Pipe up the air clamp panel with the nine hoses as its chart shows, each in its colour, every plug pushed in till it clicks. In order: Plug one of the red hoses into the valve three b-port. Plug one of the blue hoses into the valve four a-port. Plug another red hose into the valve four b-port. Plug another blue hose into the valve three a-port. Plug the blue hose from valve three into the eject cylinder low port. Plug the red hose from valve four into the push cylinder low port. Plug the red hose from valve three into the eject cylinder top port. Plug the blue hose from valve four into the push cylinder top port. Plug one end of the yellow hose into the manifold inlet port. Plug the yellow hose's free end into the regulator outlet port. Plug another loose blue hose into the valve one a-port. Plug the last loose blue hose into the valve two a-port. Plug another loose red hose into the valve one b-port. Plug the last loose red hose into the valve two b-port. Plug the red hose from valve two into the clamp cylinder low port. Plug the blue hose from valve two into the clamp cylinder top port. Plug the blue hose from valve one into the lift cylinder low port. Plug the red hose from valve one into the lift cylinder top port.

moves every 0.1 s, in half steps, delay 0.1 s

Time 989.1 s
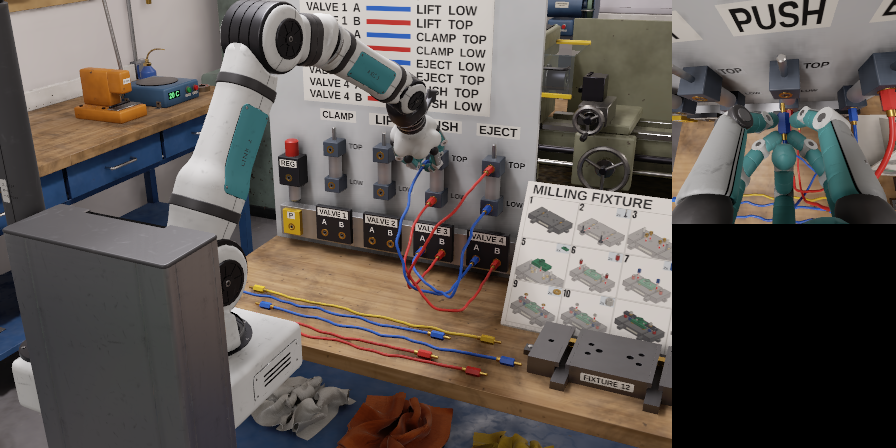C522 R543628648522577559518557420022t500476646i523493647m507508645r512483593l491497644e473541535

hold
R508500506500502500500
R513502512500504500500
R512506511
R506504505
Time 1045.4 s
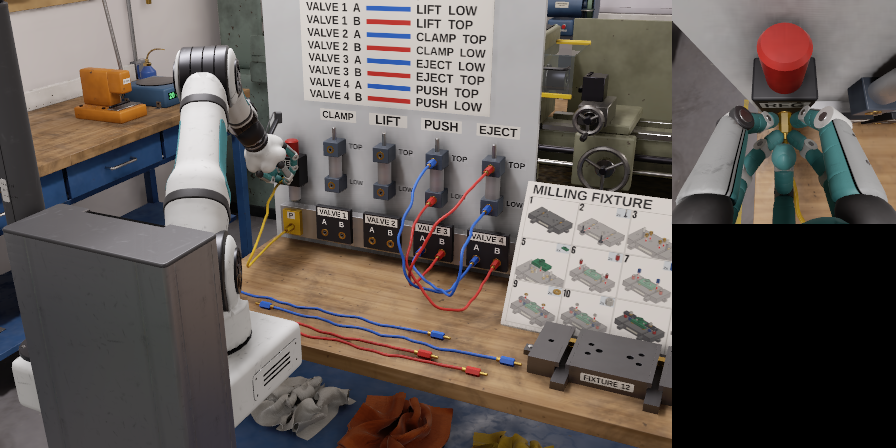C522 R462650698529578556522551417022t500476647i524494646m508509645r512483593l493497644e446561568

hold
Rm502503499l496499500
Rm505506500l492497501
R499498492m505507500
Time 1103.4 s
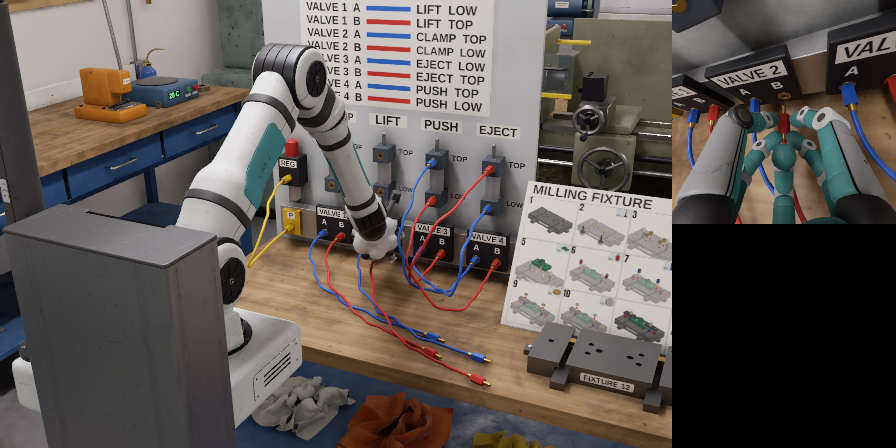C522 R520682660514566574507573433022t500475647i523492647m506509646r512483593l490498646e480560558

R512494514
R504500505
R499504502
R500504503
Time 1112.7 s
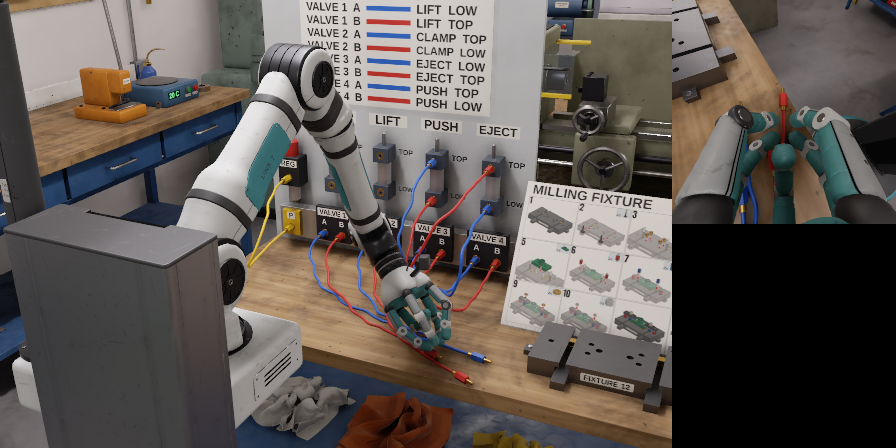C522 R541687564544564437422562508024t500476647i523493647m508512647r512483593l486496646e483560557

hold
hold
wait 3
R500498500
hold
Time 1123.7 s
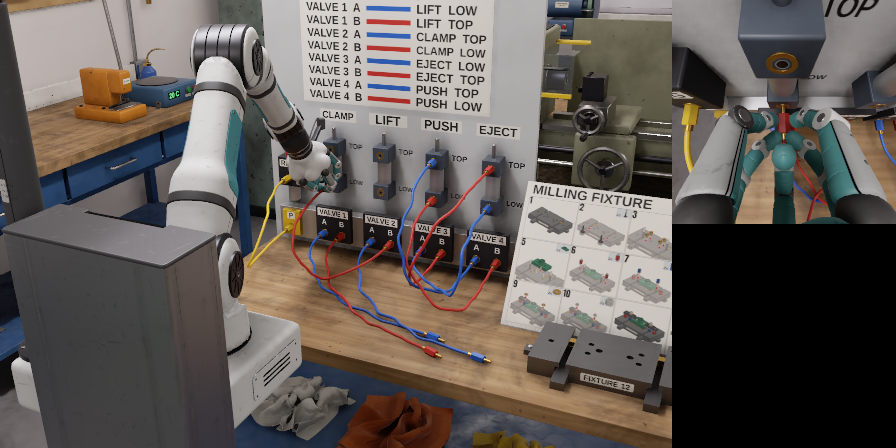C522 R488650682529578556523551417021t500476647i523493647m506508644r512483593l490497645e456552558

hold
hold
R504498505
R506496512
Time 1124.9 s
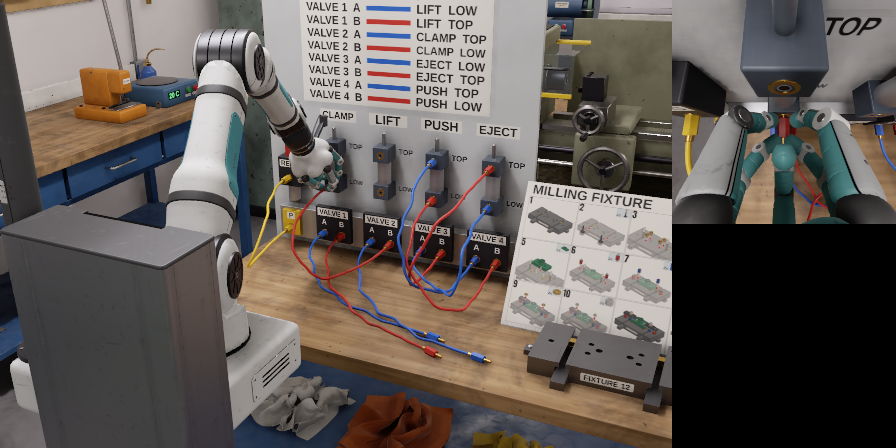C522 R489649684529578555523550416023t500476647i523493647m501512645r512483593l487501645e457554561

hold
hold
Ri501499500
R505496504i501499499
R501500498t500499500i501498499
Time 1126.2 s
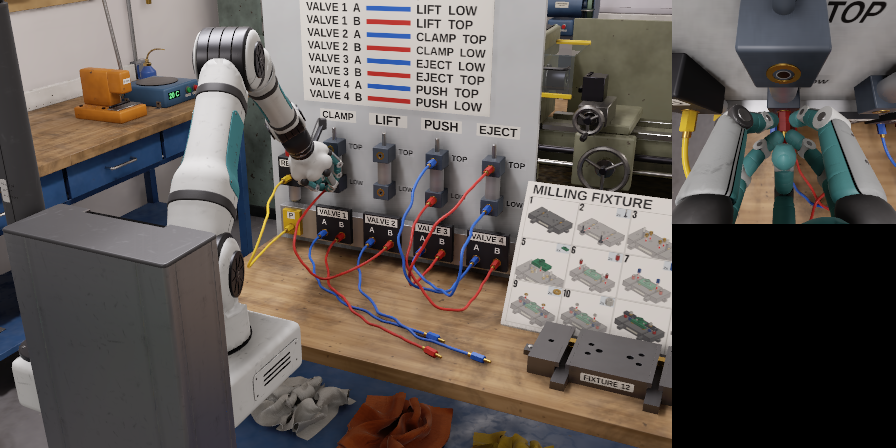C522 R488651683529578556523551417020t500476646i523492647m506506644r512483593l493497643e456553559

Rm505507500l492497500
hold
hold
Rt500500501m503505502l493498502
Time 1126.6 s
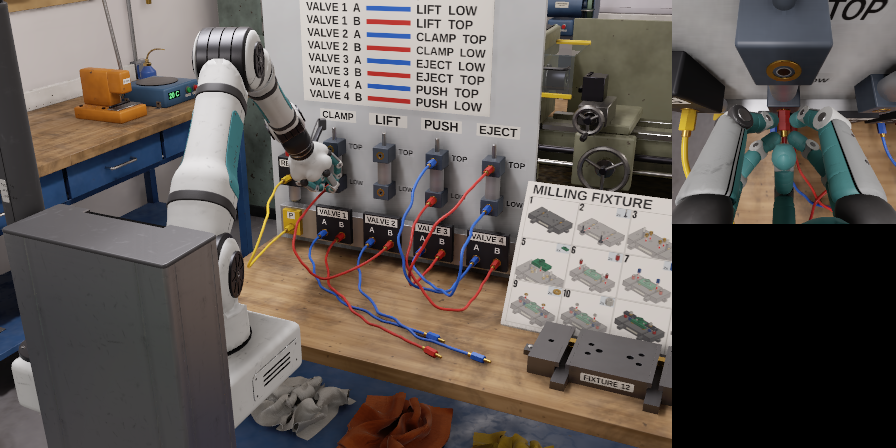C522 R488651683529578556523551417023t500476646i523492646m509510643r512483593l487496643e456553559

Rm500501502l498500503
Rm498499502l502501502
hold
Rm498499501l503501501
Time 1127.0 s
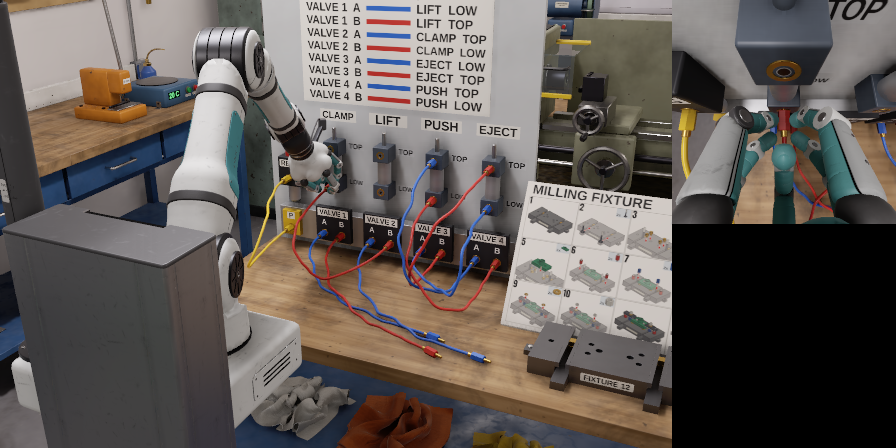C522 R488651683529578556523551417025t500476647i523492646m510512646r512483593l485495646e456553559

Rl501500501
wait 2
R500490493
R497480488
R491466481
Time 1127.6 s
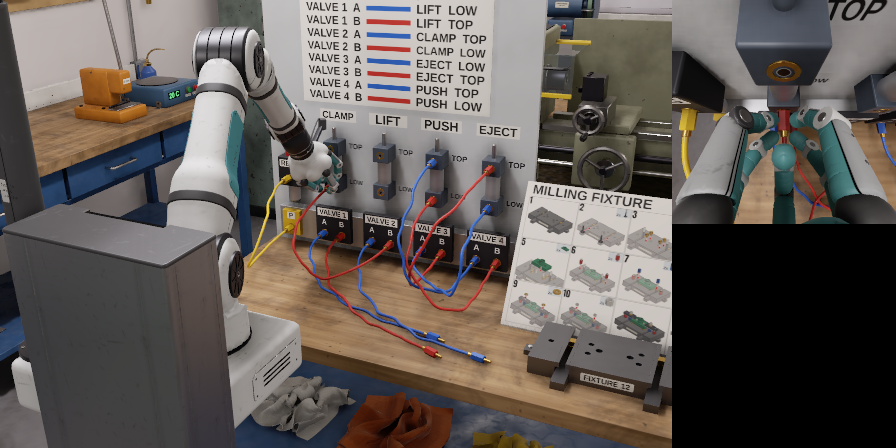C522 R488650683529578556523551417024t500476647i523492646m508512646r512483593l486495647e456553559

R487458471
R481460441497500500500
R477466413493502502500
R478472392494508505500
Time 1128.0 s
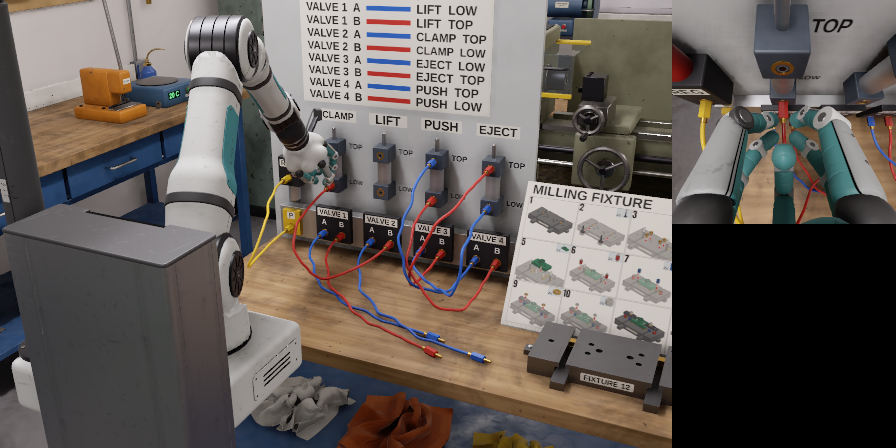C522 R485643676529578555523550417024t500476647i523492646m508512646r512483593l486495647e455546552

R483480381492516507500
R492490375490522507500
R500498374490528507500
R512508375491534506500
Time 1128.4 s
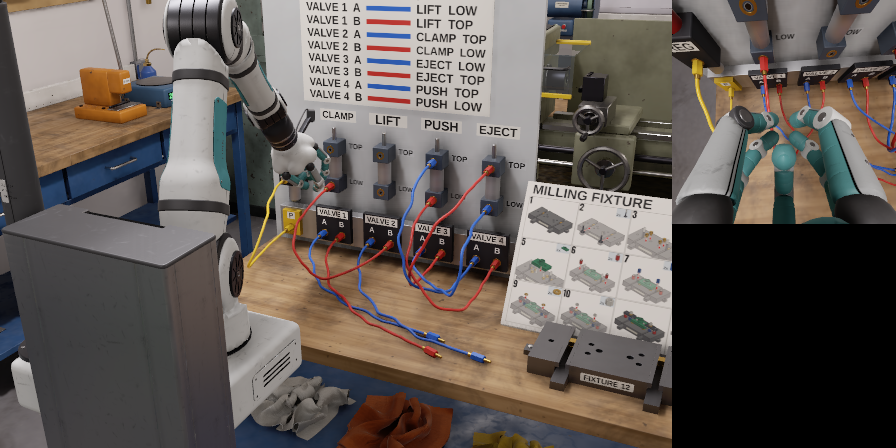C522 R482639652531582548513547413024t500476647i523492646m508512646r512483593l486495647e451536534

R523514378491540506500
R533522380491546506500
R541530384490548503500
R548536391491552499500
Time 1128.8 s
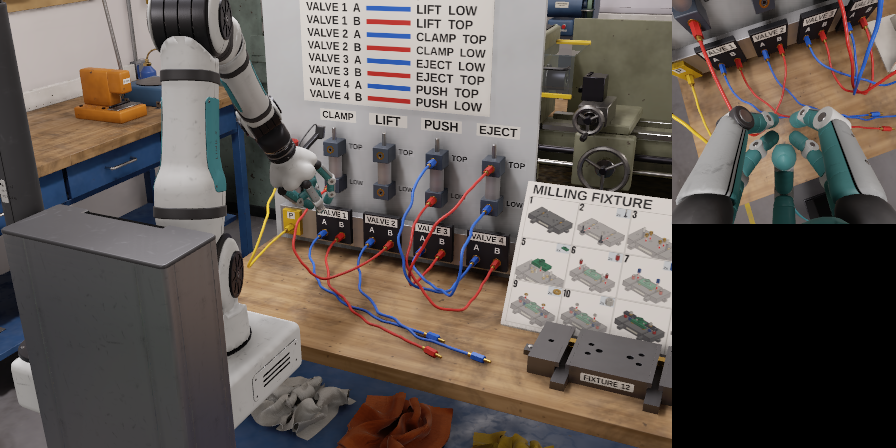C522 R486642626539586534486542410024t500476647i523492646m508512646r512483593l486495647e450532521

R553540397491554496500
R557544405489554495500
R561546413490554493500
R563550420491556491500
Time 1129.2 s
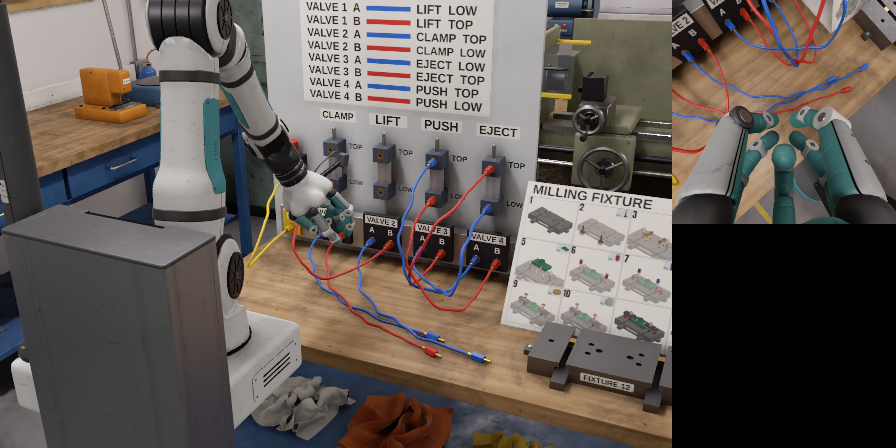C522 R497650604549586512455537419024t500476647i523492646m508512646r512483593l486495647e451531519

R566550427492554487500
R570552435492552484500
R573554442491552481500
R576558447493552480500
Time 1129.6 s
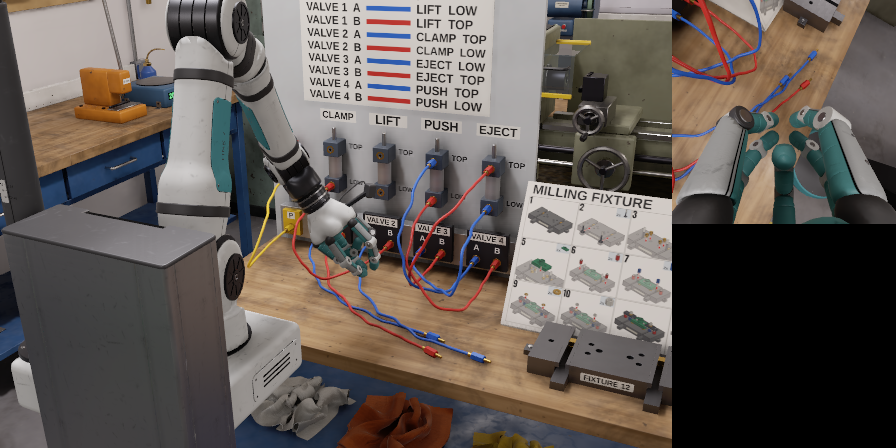C522 R510661588556582487430538440024t500476647i523492646m508512646r512483593l486495647e456535530

R581560453495552479500
R588564461498550476500
R592566468500546473500
R589562483502540474500
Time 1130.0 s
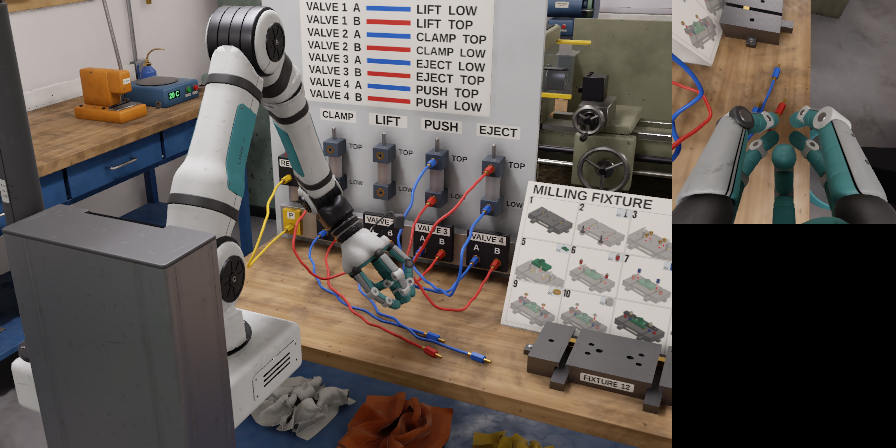C522 R527673578558573462418548467024t500476647i523492646m508512646r512483593l486495647e468545547

R582554496505534476500
R565542506505522484500
R546528509503510492500
R524512505502504497500
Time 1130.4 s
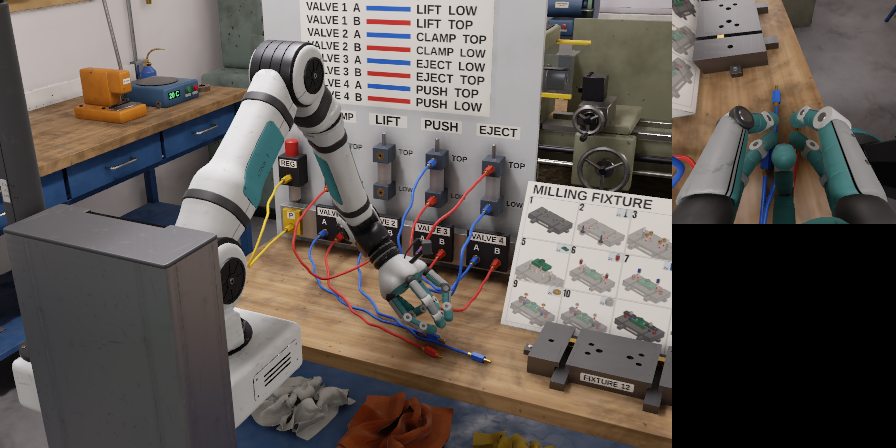C522 R544685577557565449421561488024t500476647i523492646m508512646r512483593l486495647e480560558

hold
hold
hold
hold
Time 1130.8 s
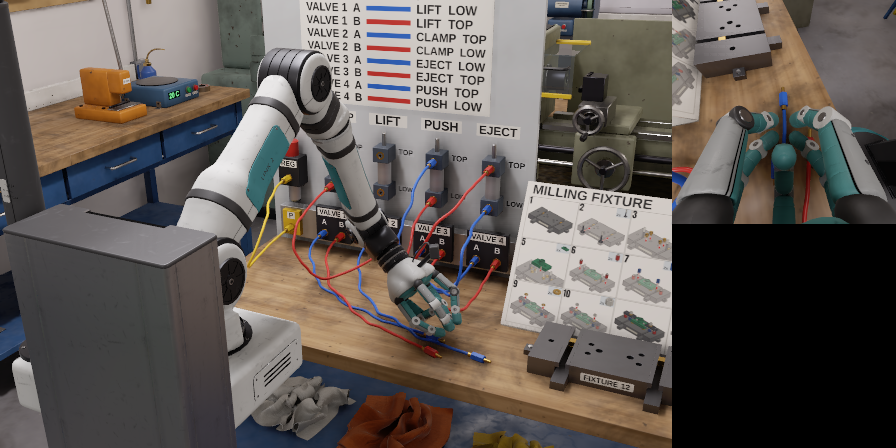C522 R547686577557564449422562490024t500476647i523492646m508512646r512483593l486495647e482562559

hold
R501500498
R500500500
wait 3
R517508480500498500500
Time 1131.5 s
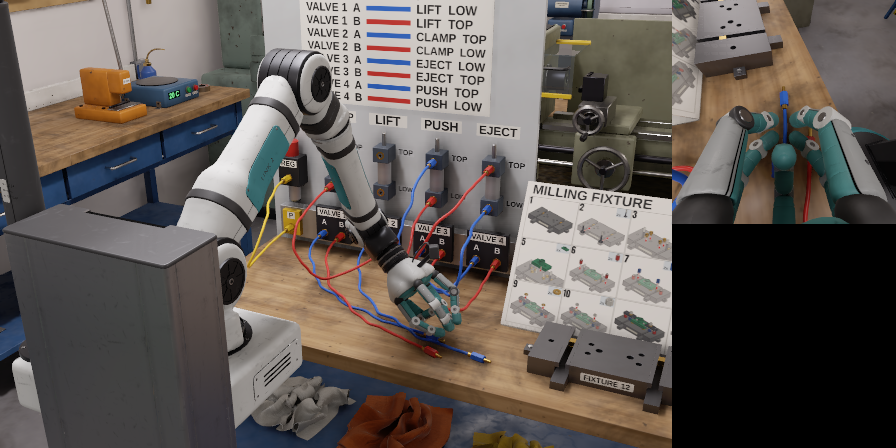C522 R547687578557564449422562490024t500476647i523492646m508512646r512483593l486495647e482562560

R536518464500496500500
R546522454500494500500
R542520459500494500500
R530522470
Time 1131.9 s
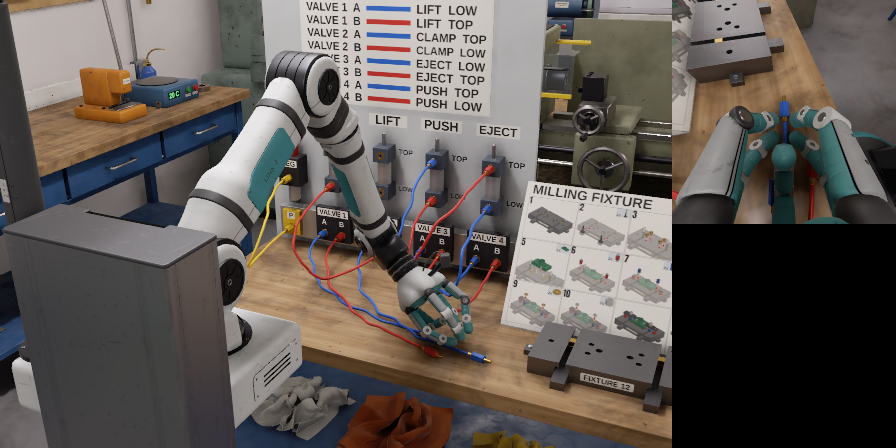C522 R553690572558564450422562488024t500476647i523492646m508512646r512483593l486495647e486563558

R519522481
R509518491
R502512497
R498506499
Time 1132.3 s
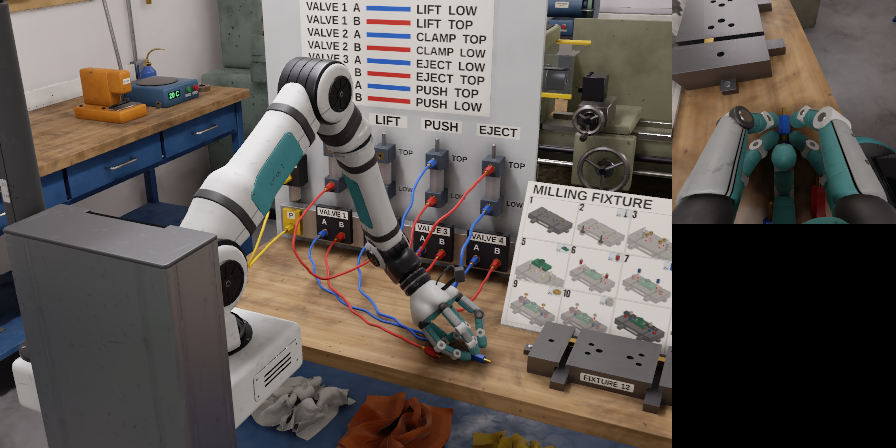C522 R558694568559564451422562487024t500476647i523492646m508512646r512483593l486495647e490566557

Rl499501500
Rm498502501l498503500
Rm497503502l497505501
Rm492495498l508507497
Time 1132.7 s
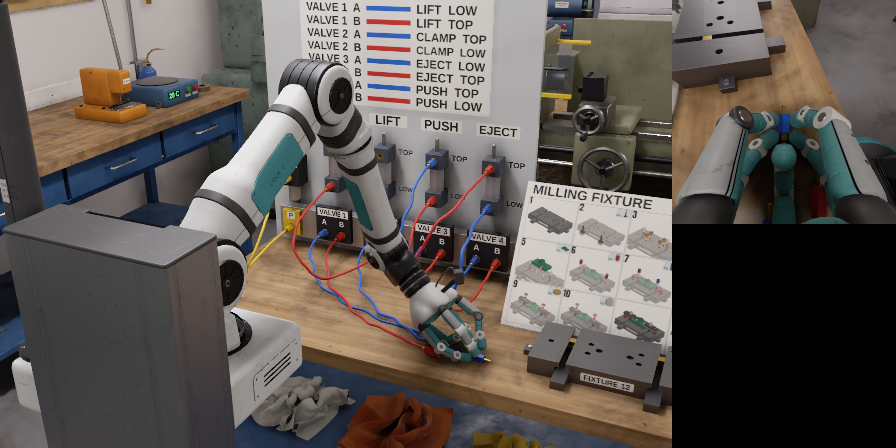C522 R558695568559564451423562487023t500476647i523492646m509510646r512483593l487494646e490567558

Rm487489490l514509490
Rm488490490l513507491
Rm489492491l510506492
Rm490493492l509507493
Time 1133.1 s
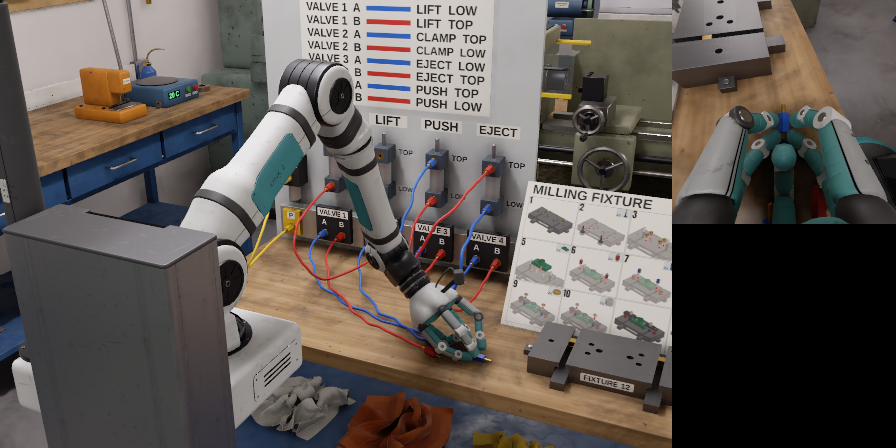C522 R558695568559564451423562487021t500476647i523492646m507507645r512483593l490496645e490567558

Rm490494493
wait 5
R500496497
hold
R501496498
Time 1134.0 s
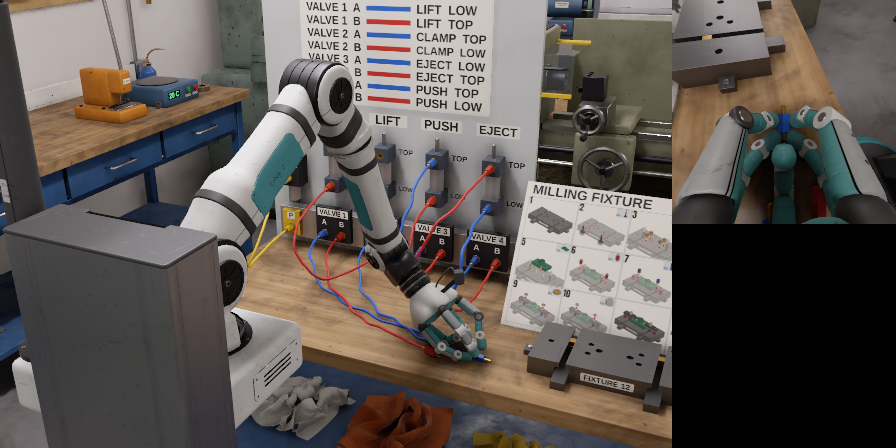C522 R558695568559564451423562487021t500476647i523492646m507508645r512483593l490497645e490567558

R500494500
R498492499
R500486497
R500480497
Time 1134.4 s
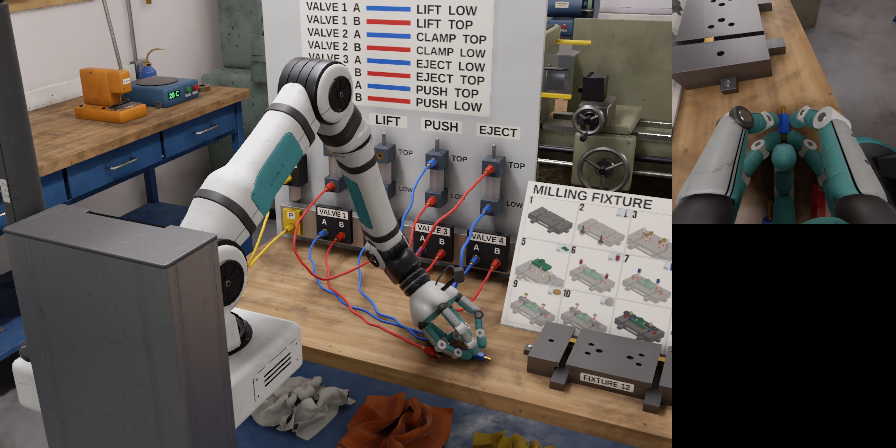C522 R558694568559564451423562487021t500476647i523492646m507509645r512483593l490497645e490566557

R500472497
R500470497
R500480497
hold
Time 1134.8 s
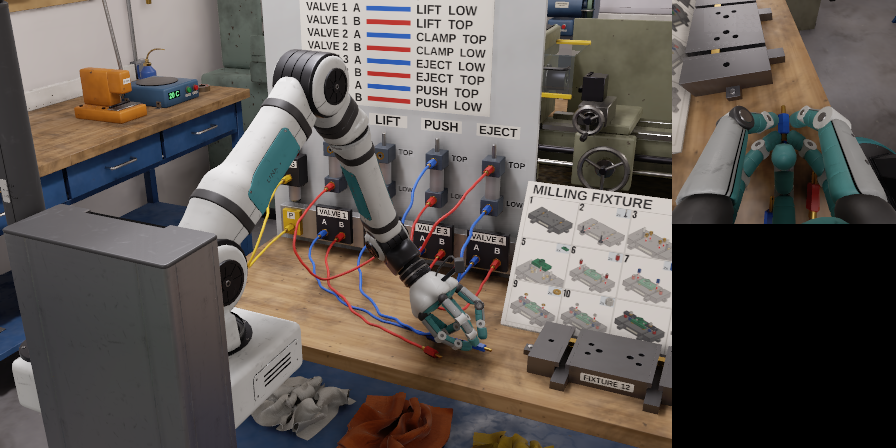C522 R558689568559564451423562487021t500476647i523492646m507509645r512483593l490497645e489562555

R500498500
hold
R498496499
R493478500503498500500
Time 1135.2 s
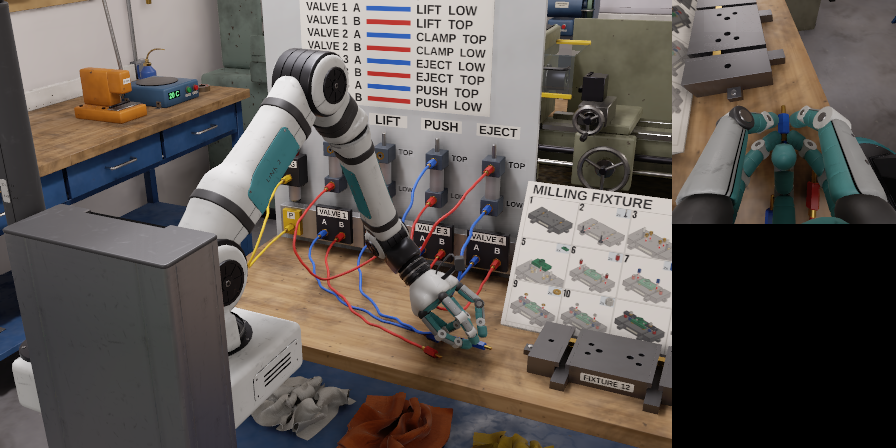C522 R558688568559564451423562487021t500476647i523492646m507509645r512483593l490497645e488562555

R484456501504496498500
R474430506505492496500
R465414511507488498500
R460406518508484499500
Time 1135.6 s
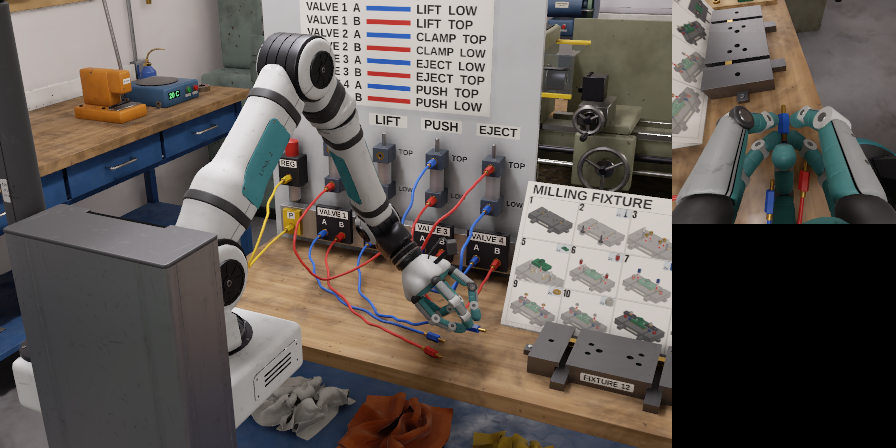C522 R554678569562564456424564486021t500476647i523492646m507509645r512483593l490497645e483555551

R457406521507482500500
R457410525506480502500
R454414529506478502500
R452416535506476502500
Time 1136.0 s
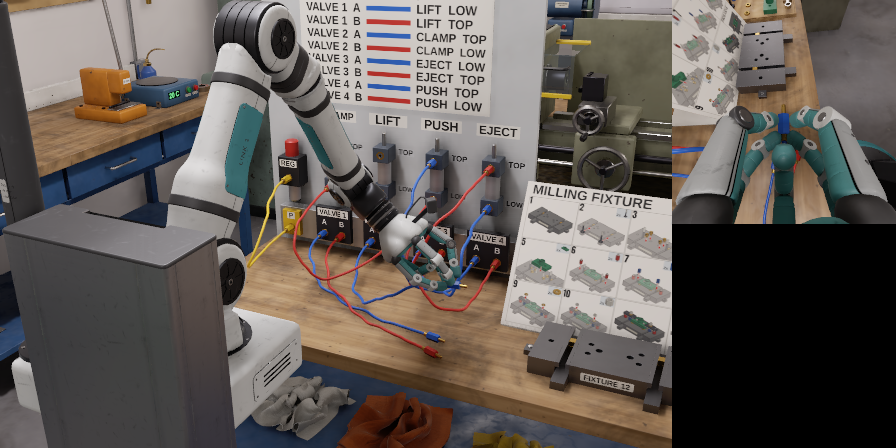C522 R545658575568567469427564478021t500476647i523492646m507509645r512483593l490497645e470541538

R452418539506474502500
R451422543505472504500
R451426546503470502500
R451428551503468502500
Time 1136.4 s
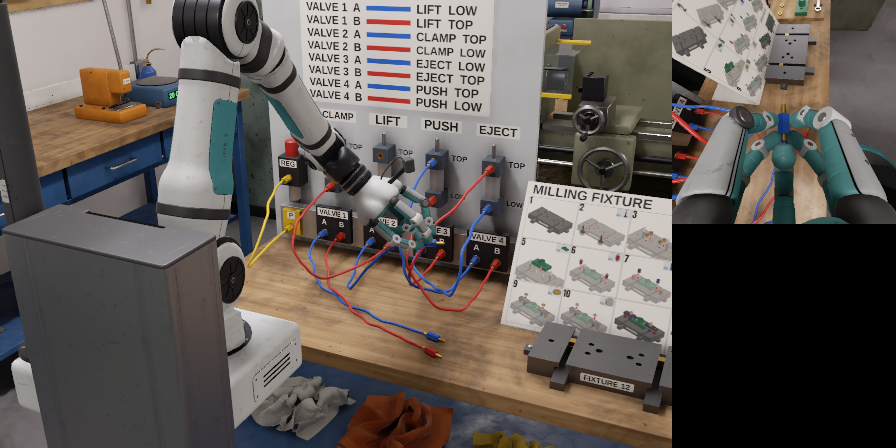C522 R534641585571569486431564466021t500476647i523492646m507509645r512483593l490497645e458533524

R449432552503466502500
R449436557503466502500
R449438559500466503500
R450442565499464502500
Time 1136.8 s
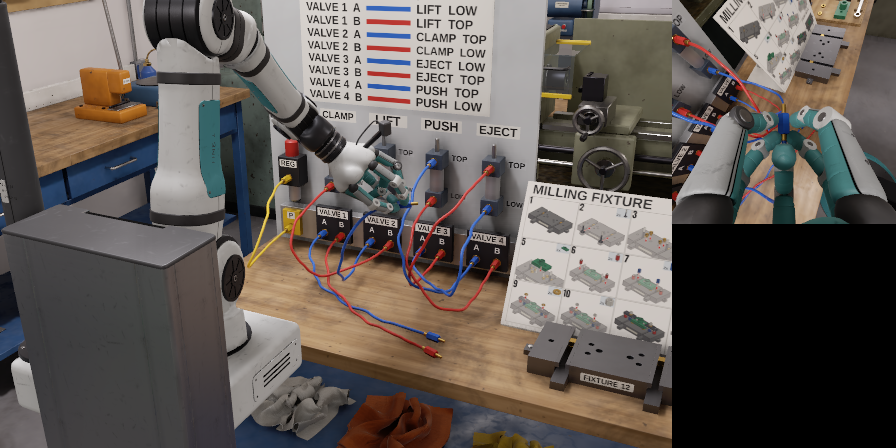C522 R523627597572570505441564451021t500476647i523492646m507509645r512483593l490497645e452530513

R450448568497462500500
R450454568497462500500
R452456569494464501500
R452460572494464501500
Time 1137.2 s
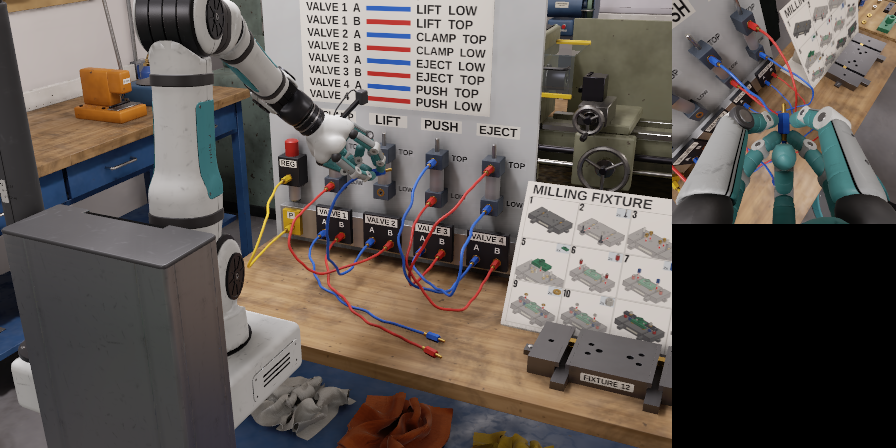C522 R511617613568570522456563435021t500476647i523492646m506509645r512483593l490497645e449530509

R452468572494464498500
R454472573492462497500
R455476576492462497500
R458482578492464497500
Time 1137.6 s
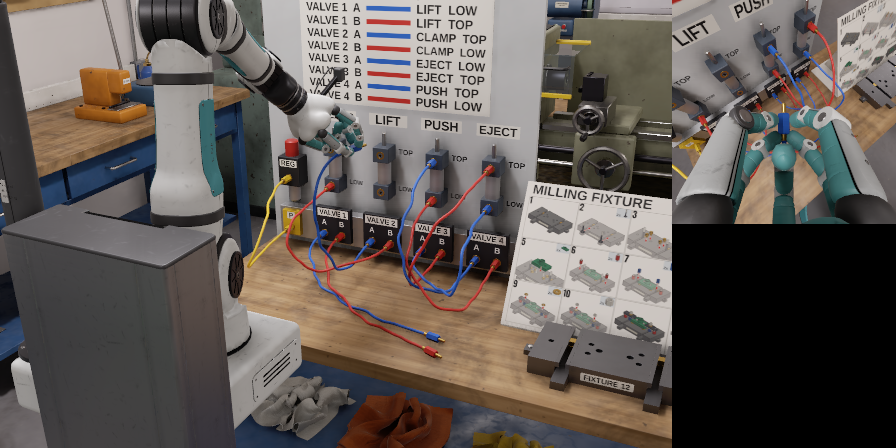C522 R501610629561571535477559422021t500476647i523492646m506509645r512483593l490497645e449530512

R458488581491464496500
R460494582491464496500
R460500582491464496500
R464510583490466493500
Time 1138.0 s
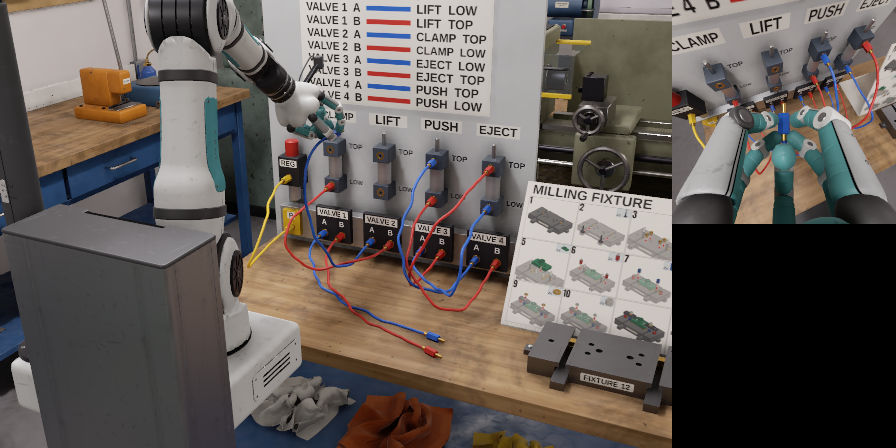C522 R491608648553572545500553415021t500476647i523492646m506509645r512483593l490497645e449532521

R467520585489466492500
R475536586488468493500
R484548580488472493500
R493558567489478495500
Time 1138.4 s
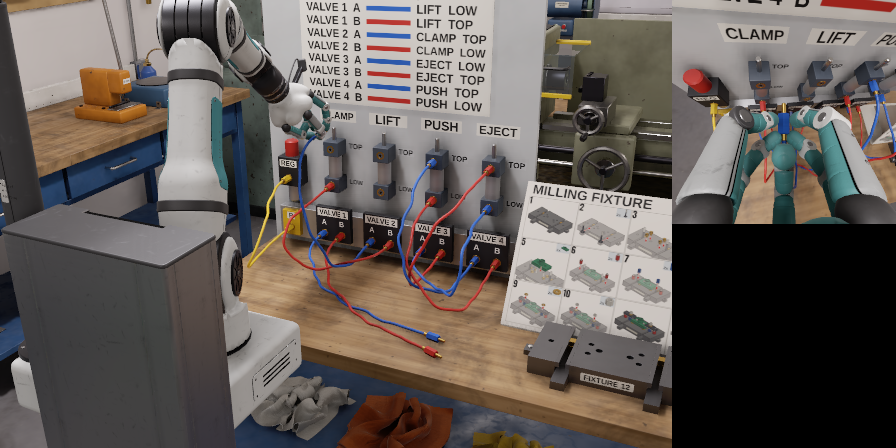C522 R484615667546574549523544413021t500476647i523492646m506509645r512483593l490497645e450537536

R499560552492486497500
R506548532496494499500
R507534518497498500500
R505516506
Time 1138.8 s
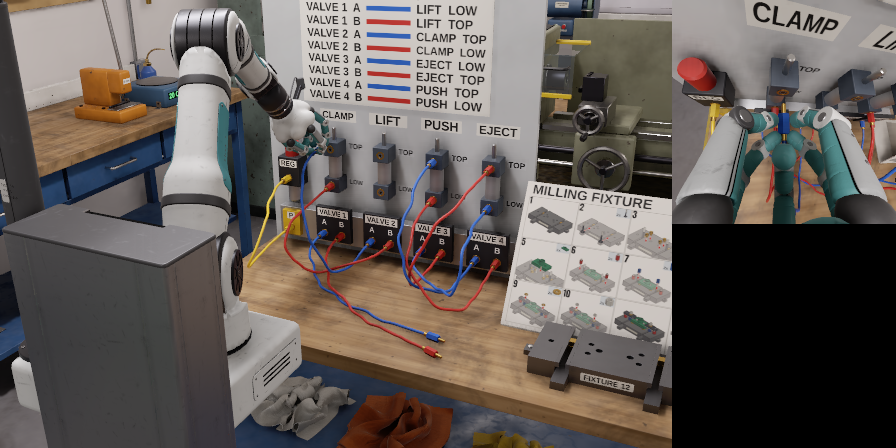C522 R484626677543576549532538413021t500476647i523492646m506509645r512483593l490497645e450544549

R503504502
hold
hold
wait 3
R502496494
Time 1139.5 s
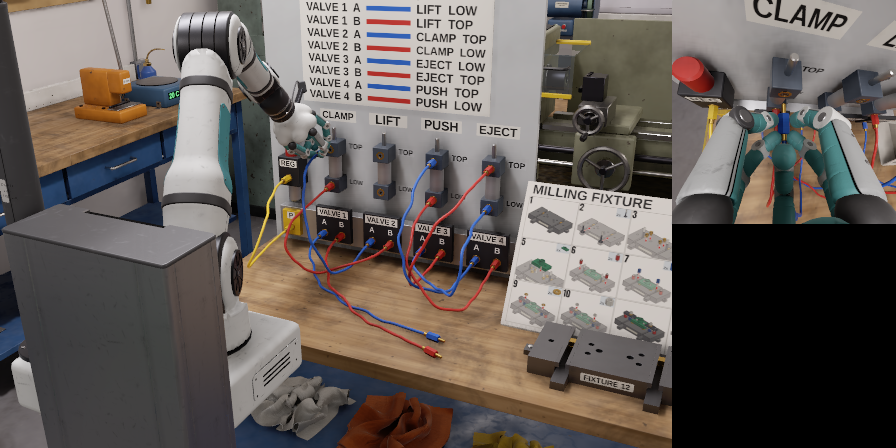C522 R485628678543576549532538413021t500476647i523492646m506509645r512483593l490497645e451546552

hold
hold
hold
R509498509
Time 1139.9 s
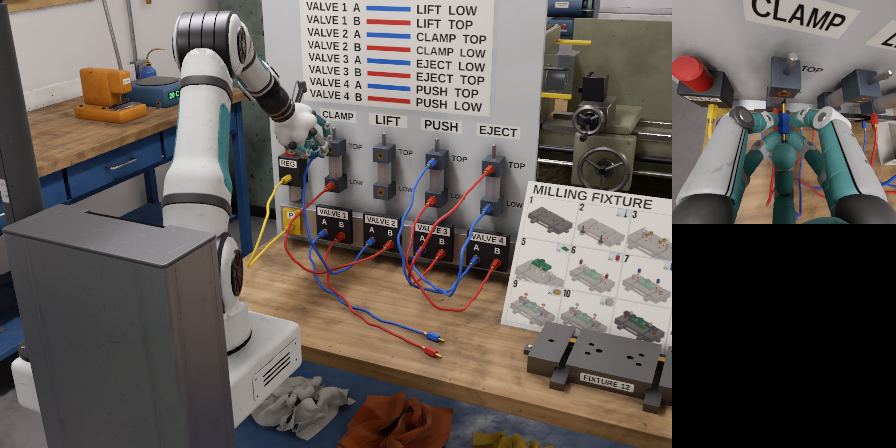C522 R485628678543576549532538413021t500476647i523492646m506509645r512483593l490497645e451546551

R514500518
R512502514
R506502505
R504502498
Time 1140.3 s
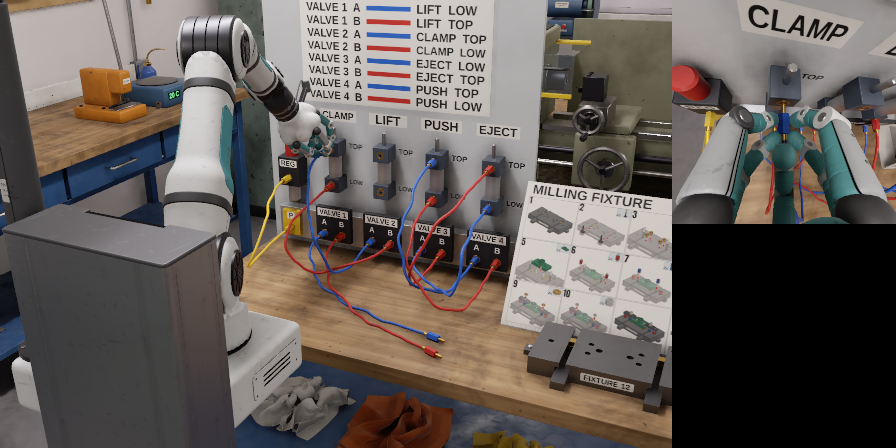C522 R487628681543576548532538413021t500476647i523492646m506509645r512483593l490497645e452548554

R502502497
R503502500
R504500501
R503494502
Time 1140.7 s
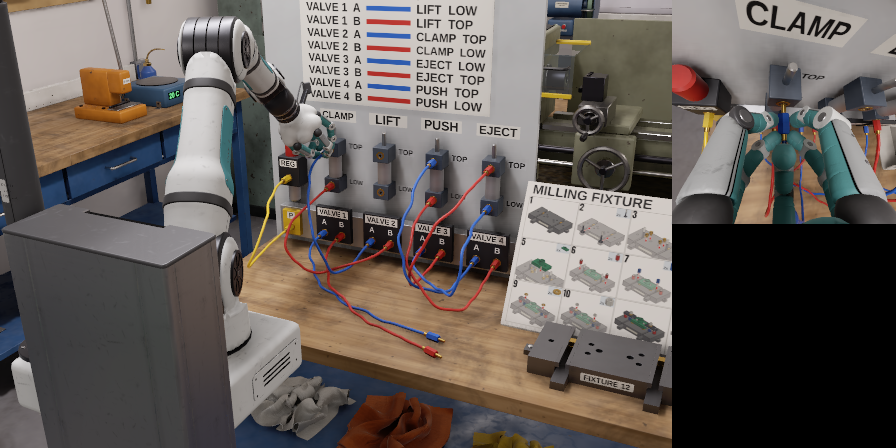C522 R487629681543576549532538413021t500476647i523492646m506509645r512483593l490497645e452548554

R503492502
hold
R503496500
hold
hold
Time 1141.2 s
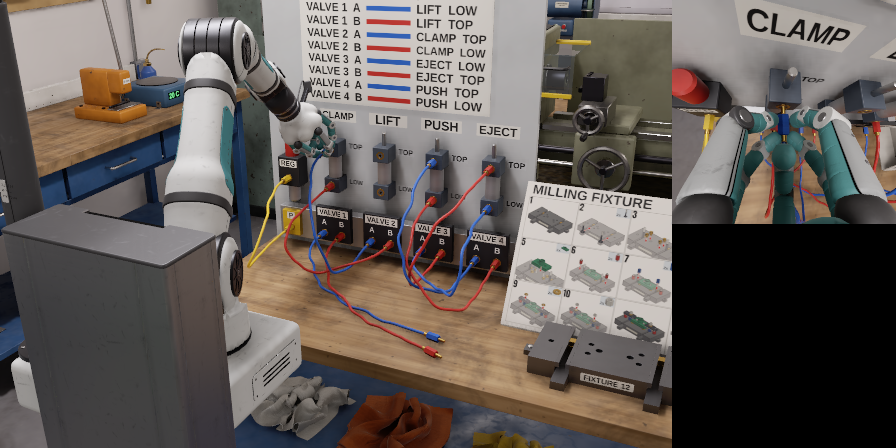C522 R487628682543576548532538413022t500476647i523492646m506510645r512483593l489498645e452549555

R505496504
R507494510
R508492513
R509492514
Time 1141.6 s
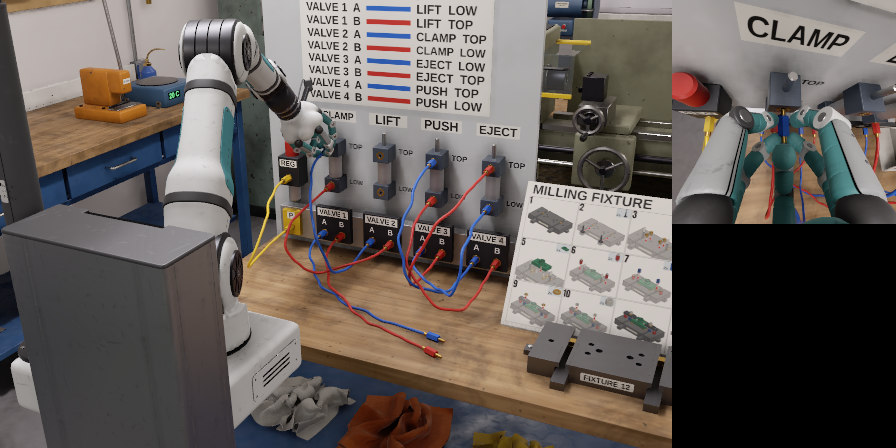C522 R488628683543576548532538413022t500476647i523492646m505511645r512483593l488500645e452549556

R508492513
R509492514
R509492514
Rm496486493l514499493
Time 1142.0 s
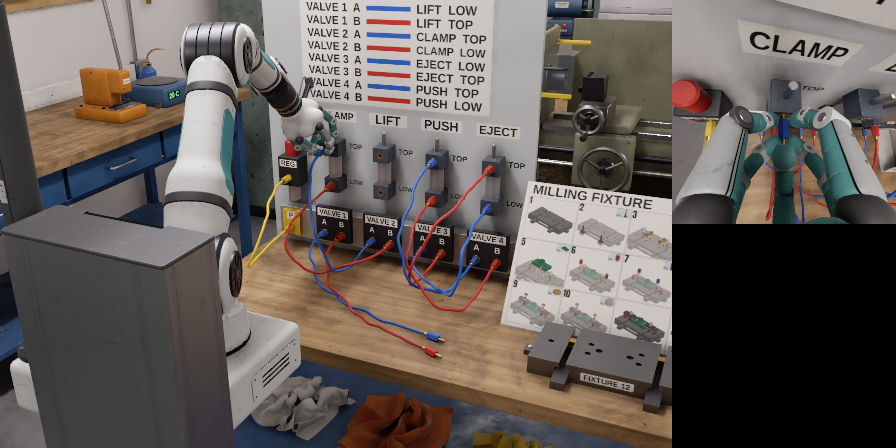C522 R488627685543577548531537413024t500476647i523492646m502515646r512483593l485504645e453551557

Rl515497493
Rm496486493l515499493
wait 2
R512498507
R514500505
hold
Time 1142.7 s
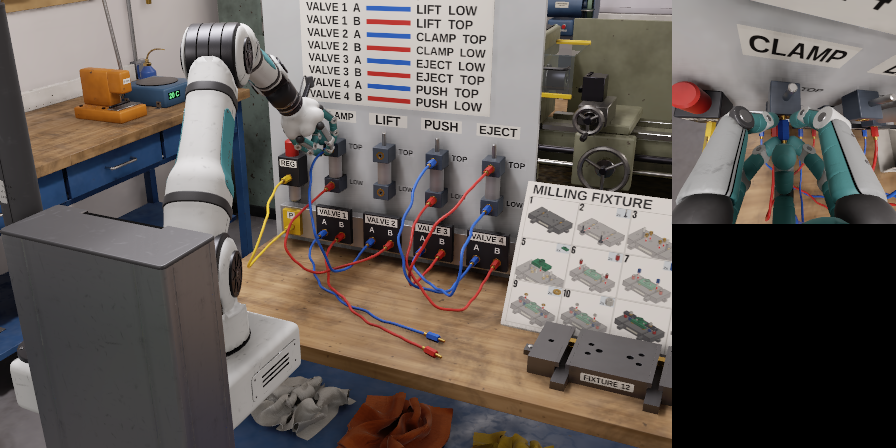C522 R489627685543577548531537413024t500476647i523492646m501516646r512483593l485505645e453551558

R511496508
R509496509
R507496510
R506498509
R506500509
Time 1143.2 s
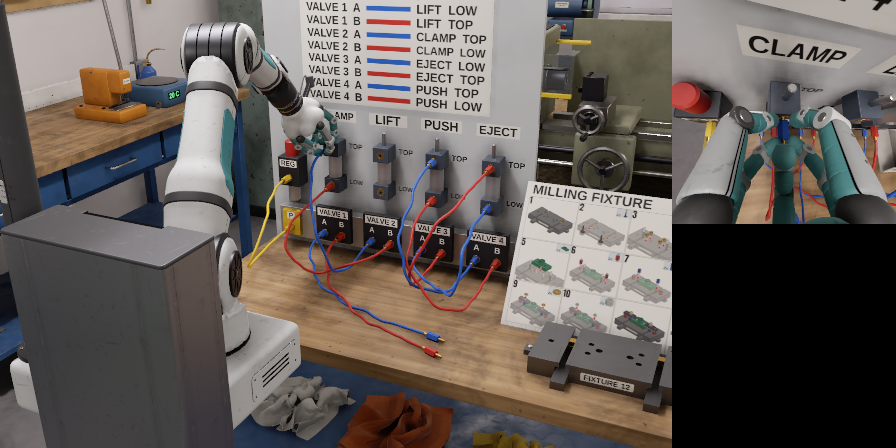C522 R489626685543577548531537413024t500476647i523492646m501516646r512483593l484505645e453551558

R509502509
R509504509
R510504507
R512502507
R512498507
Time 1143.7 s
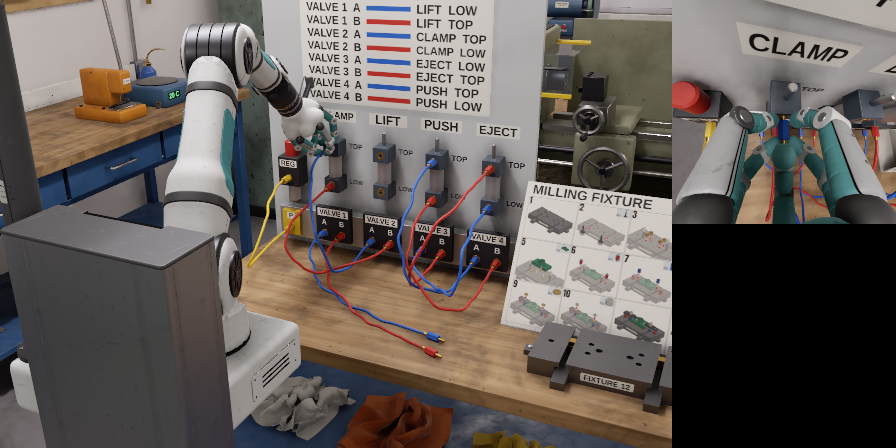C522 R489627685543577548531537413024t500476647i523492646m502515646r512483593l485504645e453551558

R510496507
hold
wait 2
R506498512
R505498514
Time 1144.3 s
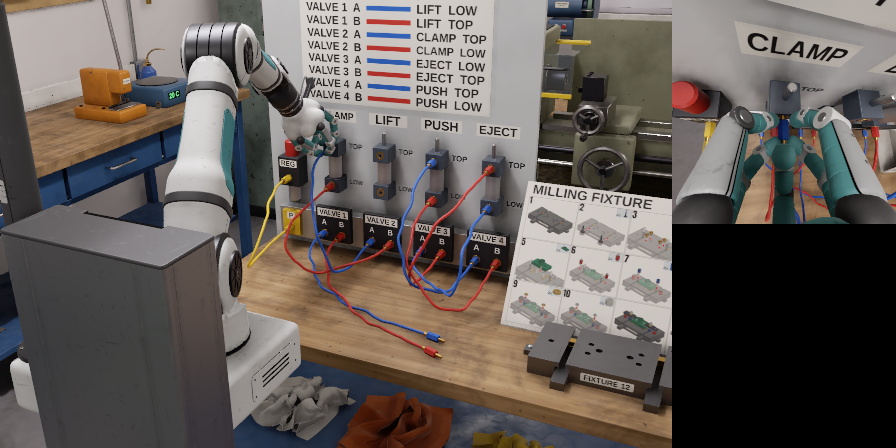C522 R489627685543577548532537413024t500476647i523492646m502515646r512483593l485504645e453551558

R505496514
R506496512t500498500
R510494510t500497499
R511494508
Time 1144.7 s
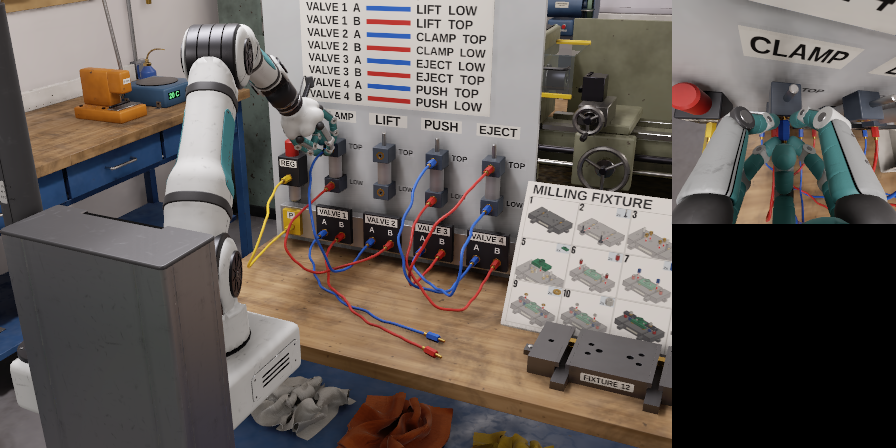C522 R488627686543577548531537412024t500478646i523492646m501516646r512483593l484505645e453551558

R515496506
R515498506
R514500505t500498502
R512504507
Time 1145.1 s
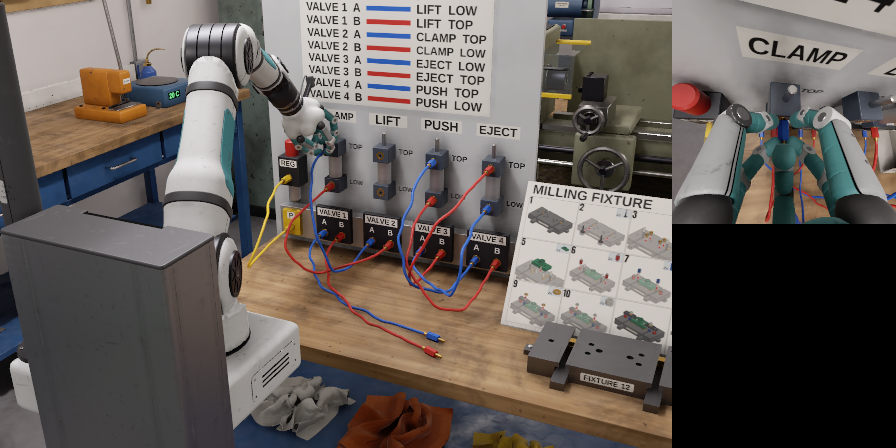C522 R489627686543577548532537413024t500476645i523492646m501516646r512483593l484505645e453551558

R510504507
R507502510t500499502
R507500510
R507498510i499500501
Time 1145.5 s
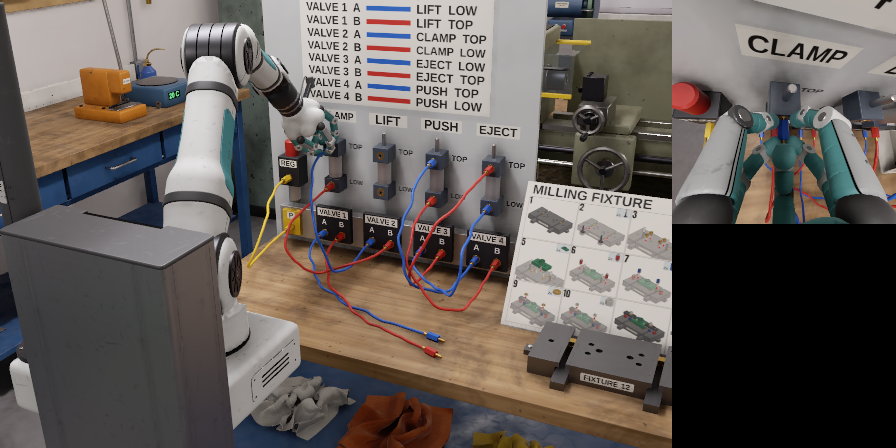C522 R489627685543576548532537413023t500477646i524493646m501515646r512483593l484504645e453551558

R509498509t500497502i498499501
Rt500495502
Rt500494501i498498500
hold
R507500508
R504502501
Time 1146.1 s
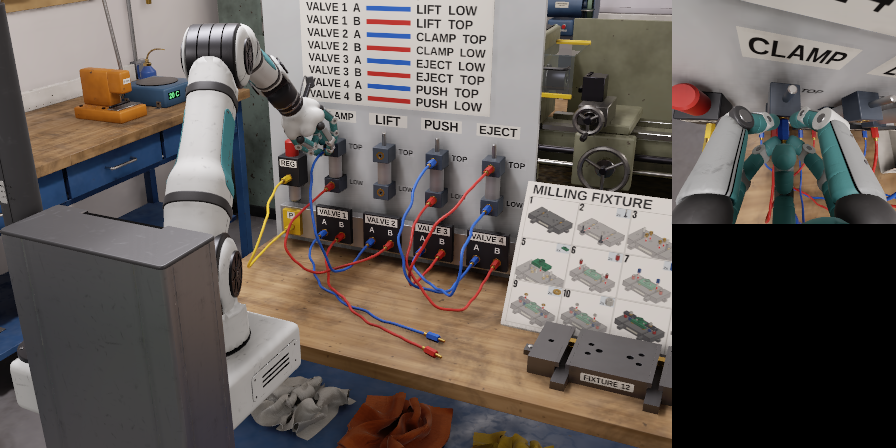C522 R489627686543576548531537413023t500477645i523493647m501515646r512483593l484504645e453551558

R501504491
R499506487t500499501i500500499
R499502487t500503500m493490493l513503493
R500500490t500502500m491492493l511506493
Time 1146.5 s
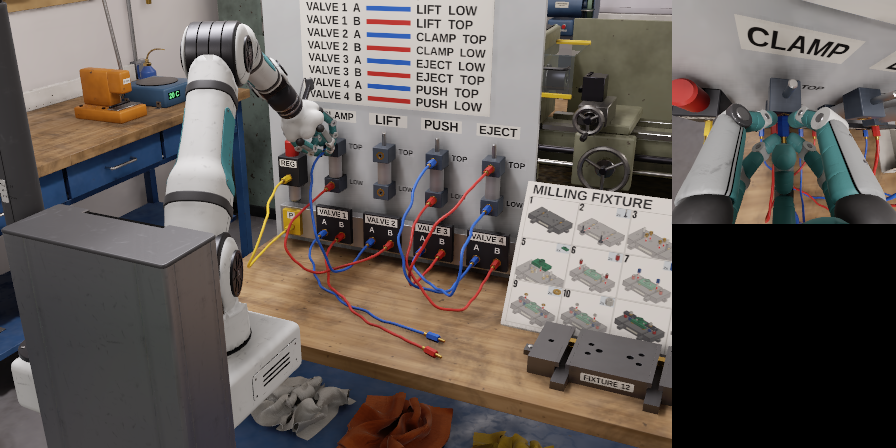C522 R488628684543576548532538413024t500473647i522491647m505511645r512483593l488500645e453550557

Rm490494494l510507493
hold
hold
Rm505507500l492497500
hold
